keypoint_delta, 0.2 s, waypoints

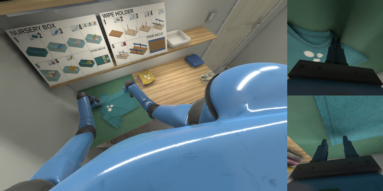R -168 824 534, -26 91 33, -83 -4 -55, 44. L -412 839 367, 18 98 11, -53 0 85, 4. Base. Camera 856, 0 87 49, 100 0 0

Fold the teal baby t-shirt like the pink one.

R498510500502501502501501503 L500503500502501497497501504 B500500500
